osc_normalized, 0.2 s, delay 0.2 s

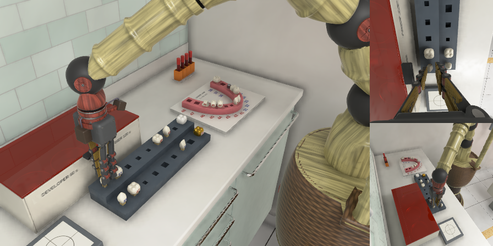R 560 411 99, 0 0 -100, -100 2 0, 24. Camera 30 828 710, 45 -68 -58, -83 -56 0

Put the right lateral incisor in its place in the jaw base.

[0.004, -0.001, -0.040, 0.000, 0.000, 0.000, 0.64]
